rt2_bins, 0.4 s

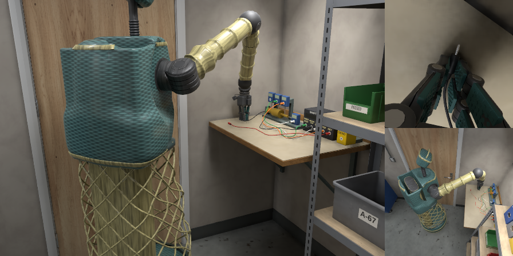R 818 -291 18, -1 0 -100, 88 -48 -1, 10. Base. Camera -1251 -855 564, 88 39 -28, 41 -91 -2

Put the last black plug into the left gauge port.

0 128 127 156 127 126 107 255 128 128 128
